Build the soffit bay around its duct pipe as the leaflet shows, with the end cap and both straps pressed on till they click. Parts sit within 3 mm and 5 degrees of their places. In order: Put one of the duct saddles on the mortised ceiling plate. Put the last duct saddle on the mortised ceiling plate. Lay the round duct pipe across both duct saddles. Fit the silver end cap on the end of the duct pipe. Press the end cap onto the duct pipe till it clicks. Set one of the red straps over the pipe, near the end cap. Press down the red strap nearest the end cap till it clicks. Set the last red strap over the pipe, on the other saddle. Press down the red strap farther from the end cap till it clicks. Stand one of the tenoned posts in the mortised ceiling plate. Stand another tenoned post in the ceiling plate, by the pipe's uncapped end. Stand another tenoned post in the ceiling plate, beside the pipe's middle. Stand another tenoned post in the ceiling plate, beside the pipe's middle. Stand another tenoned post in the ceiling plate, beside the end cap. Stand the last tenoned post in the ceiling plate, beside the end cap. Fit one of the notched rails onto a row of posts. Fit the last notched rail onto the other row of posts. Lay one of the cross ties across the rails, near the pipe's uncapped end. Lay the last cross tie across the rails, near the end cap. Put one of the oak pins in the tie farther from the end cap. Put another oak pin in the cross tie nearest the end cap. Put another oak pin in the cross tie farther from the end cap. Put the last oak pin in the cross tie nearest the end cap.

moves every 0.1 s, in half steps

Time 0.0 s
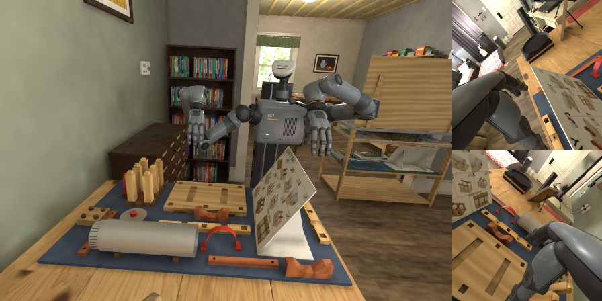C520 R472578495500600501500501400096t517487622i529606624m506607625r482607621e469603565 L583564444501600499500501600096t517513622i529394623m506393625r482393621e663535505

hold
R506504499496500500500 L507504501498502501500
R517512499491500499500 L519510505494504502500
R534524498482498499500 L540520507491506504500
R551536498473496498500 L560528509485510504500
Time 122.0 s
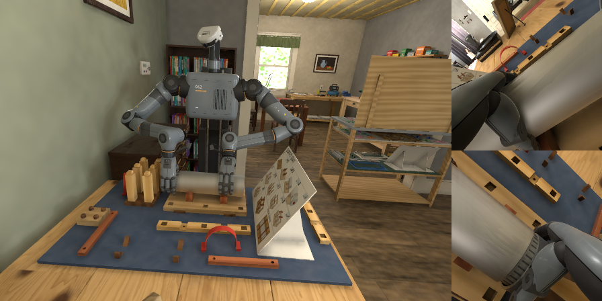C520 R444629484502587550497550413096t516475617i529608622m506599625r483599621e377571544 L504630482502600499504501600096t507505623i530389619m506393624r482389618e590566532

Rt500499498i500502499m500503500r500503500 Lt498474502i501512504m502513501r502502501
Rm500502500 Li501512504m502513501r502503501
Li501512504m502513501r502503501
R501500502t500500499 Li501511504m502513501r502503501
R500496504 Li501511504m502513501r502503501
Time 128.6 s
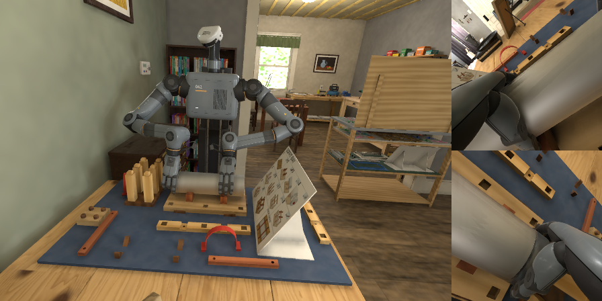C520 R445627485497586550485549414079t515502624i530613619m506583624r483597621e380573540 L504630482501600499504501600096t509505623i530388618m506394624r482390619e590566531

R498500501 L498506501
R494500501 L500506500
R492502501 L503506501
Rt499530499i499482506
Lt503473503i500512504
R494502501
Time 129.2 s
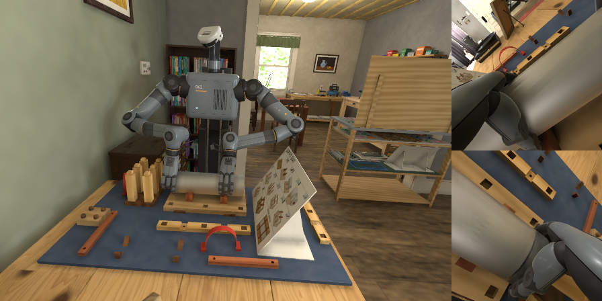C520 R445627485496586550488550414079t518502625i530614619m506582624r483597621e379572540 L504630482502600499505501600096t511505623i530388618m506394624r482390619e591565532

Rt497530499i499482506 Lt501473502i500512504
Rt496530498i500482506 Li500511504
R498498501i500482506 L502504499t500473502i500511504
R502496499t496530498i500482506 L502502499i500512504m501512501r501502501
Rt496529498i500482506 L500500500t500474502i500512504m501512501r501502501
Ri500481506 Lt500473502i500511504m501512501r501502501
R498500501i500481506 L500502500t499473502i501511504m501512501r501502501
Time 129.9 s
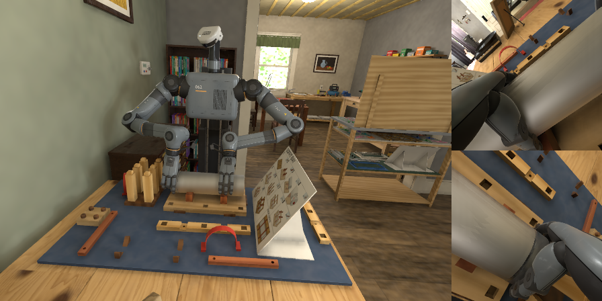C520 R445626485496586551487550414079t516502624i530614618m506582624r483597621e379572540 L504630482502600500505500600096t510505623i530389618m506394624r482390619e591566531

Rt496529498i500481506 L500504500i501511504m501512501r501502501
Ri500482506 Li501511504m501512501r501503501
Ri500482506 Lt499473502i501511504m501512501r501503501
Ri500481506 Li501511504m501512501r501503501
Ri500481506 Li501511504m501512501r501503501
Rt497522500i500486505 Lt499480502i501508503m501509501r501502501
Rt499507501i500496502m500499500 Lt500493501i500503501m500503500r500501500
Rt500499500i500501500m500501500r500501500 Lt500501500i500499500m500499500r500499500
Rt500499500i500501499m500502500r500502500 Li500499499m500499500r500498499
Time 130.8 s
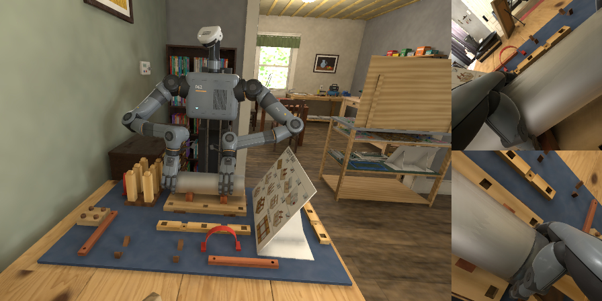C520 R445627485496586551487550414082t516500624i530615618m506582624r483597621e379572540 L504630482502600499504501600096t509507622i530387618m506393624r482390619e590566532

Rt500499500i500501499m500503500r500503500 Lt500501501i500498499m500498500r500498499
R500500500500498500500t499499500i500501498m500503500r500503500 Lt500500501i500498499m500497499r500497498
R502500499t500493499i501505496m500508500r499507500 Lt501504499i501493495m500494496r499494496
Rt501486496i501512491m500519500r499511498 Lt505515493i502487490m500491494r499492495
Rt501482494i501512491m500530496r499513495 Lt507516493i502485489m500493496
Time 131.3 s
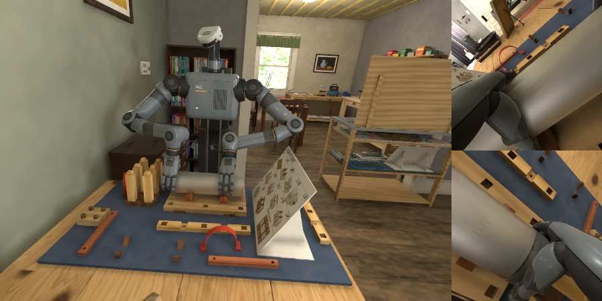C520 R445626485495586551488550414096t516493623i531622613m506593625r482606621e379572540 L504630482502600500505500600096t511515620i531379612m506386620r481383615e591566532

Rt501479492m500531490r499511494 Lt506511494i501493495m500497498r500498499
Rt500484492m500522488r499512492 Lt503503499i500500501r500502501
Rm500509493r499509494 Lt500502499i499504504r500503502
Rm500502498 Li499504504
Rt501499499 Li499504504
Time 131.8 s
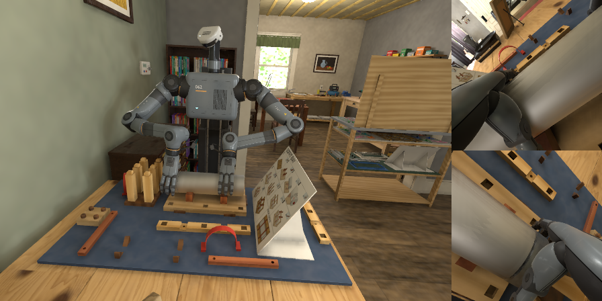C520 R445626485495586551488550414096t516471613i532630606m506624613r480622611e379572540 L504630482502600500505500600096t517523617i531374610m506383619r481383615e591566532

Li499504504
Li499505504
Li499505503
Li499505503
R500498500i500499501 L500498500
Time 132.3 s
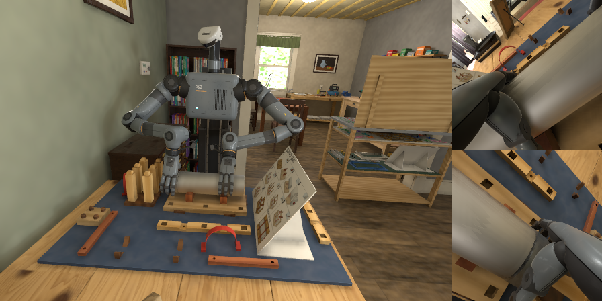C520 R445626485495586551488550414096t517471613i532630606m506624614r480622611e379572540 L504630482502600500505500600096t517523617i531381615m506383619r481383615e591566532

R499490494i500497502 L500484500
R497478484i500496503 L500466500i500502501
R498468475i499496504 L500446500i500501501
R497460468i499496504 L502430499i500501501e510474487
R497454468i500496503 L500424500e510472483
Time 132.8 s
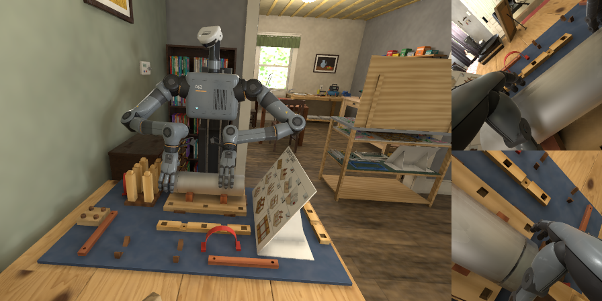C520 R444620480495586551488550414096t517470613i531625611m506624614r480622611e380570536 L504619482502600500505500600096t516523617i530383617m506383619r481383615e592562530

R496448471i500497502 L500424500e508474483
R496442476 L501440502e504484489
R498434481 L500456500e500498500
R499430487e489458470 L500476500e498508505
R499432494e478440468
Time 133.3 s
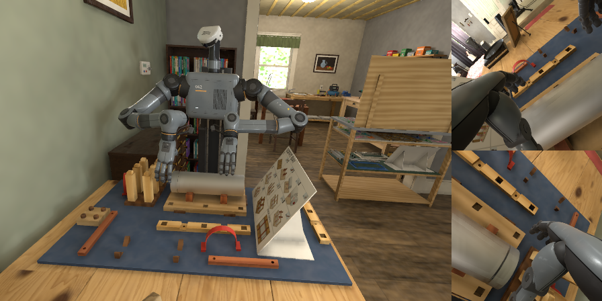C520 R444604474496586551488550414096t517470613i531622613m506624614r480623611e379563529 L504605482502600500505500600096t516523617i530384617m506383619r481383615e593559529

R498446496e479442472
R499464498e485454480
R502480499e492474491
hold
hold
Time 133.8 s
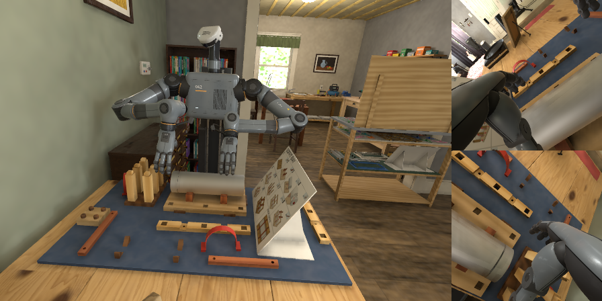C520 R444595474496586551488550414096t517470613i531622613m506624614r480623611e376554525 L504605482502600500505500600096t516523617i530384617m506383619r481383615e593559529

hold
L498494490
L497488477
L497478462
L496470450
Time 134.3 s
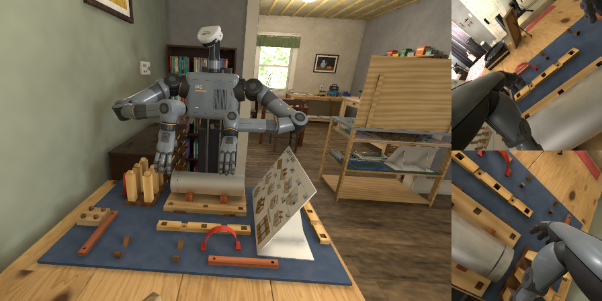C520 R444595474496586551488550414096t517470613i531622613m506624614r480623611e376554525 L504602476502600500505500600096t516523617i530384617m506383619r481383615e592559526

L495466443
L496468445
L497474458
L499482472
L499490487e500490489
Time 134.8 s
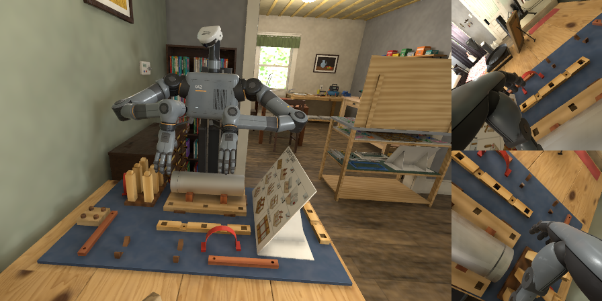C520 R444595473496586551488550414096t517470613i531622613m506624614r480623611e376554525 L503595465502600500505500600096t516523617i530384617m506383619r481383615e589556520

L498496496
hold
hold
hold
R498490501e498488501 L501490502e501490502
R498474501e498472501 L500474500e501474502
